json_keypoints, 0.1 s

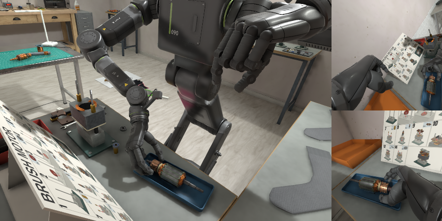R 386 192 851, -13 70 -71, 98 18 0, 47, tips 15 16 124, 24 78 125, 6 78 125, -10 41 66, -21 40 59. L 388 359 1178, 25 -18 -95, -78 55 -31, 18, tips 15 -24 125, 15 -70 125, 7 -44 75, -10 -40 66, -21 -39 60. Base. Camera 694 490 1303, -64 -56 -52, -69 72 6
{"right": {"points": [401.1, 108.1, 936.1, 352.6, 185.5, 851.4, 418.7, 197.7, 851.3], "thumb": [15.1, 15.5, 124.4], "index": [23.6, 77.8, 125.2], "middle": [6.1, 77.6, 124.8], "ring": [-10.1, 40.8, 66.2], "little": [-21.2, 39.6, 59.2]}, "left": {"points": [357.5, 380.0, 1292.0, 373.3, 369.2, 1172.1, 402.7, 348.6, 1183.7], "thumb": [14.8, -23.9, 124.6], "index": [15.2, -69.6, 125.4], "middle": [6.6, -43.5, 74.7], "ring": [-9.8, -40.3, 65.9], "little": [-21.1, -39.2, 59.6]}, "base": [0.0, 0.0, 0.000]}

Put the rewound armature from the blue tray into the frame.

{"right": {"points": [401.0, 108.5, 933.7, 352.7, 186.0, 848.9, 418.6, 198.1, 848.9], "thumb": [15.4, 15.8, 124.4], "index": [23.5, 77.0, 125.4], "ring": [-10.2, 40.9, 65.6], "little": [-20.9, 39.6, 59.3]}, "left": {"points": [357.5, 379.9, 1292.1, 373.3, 369.1, 1172.1, 402.6, 348.5, 1183.8], "thumb": [14.8, -23.2, 124.6], "index": [14.8, -69.0, 125.4], "middle": [6.6, -43.4, 74.1], "ring": [-9.9, -40.2, 66.1], "little": [-20.4, -39.2, 58.9]}, "base": [0.1, 0.1, 0.000]}
